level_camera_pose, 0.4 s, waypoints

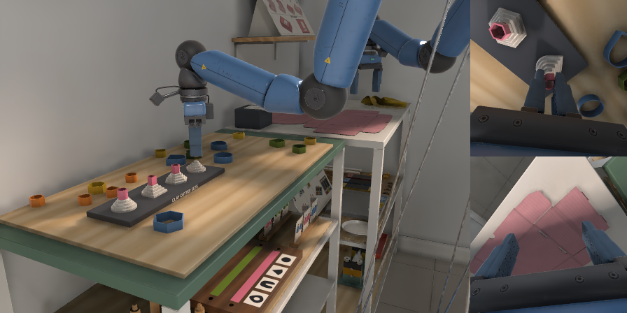R 458 183 1447, 0 100 0, -89 0 -45, 94. L -102 260 959, 0 100 0, -14 0 99, 15. Base. Camera 335, -1 28 96, 100 2 0
R615546612500600500411500455094 L474565490500600500486500599015 B500500500

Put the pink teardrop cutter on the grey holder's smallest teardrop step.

L474567490500600500486500599010
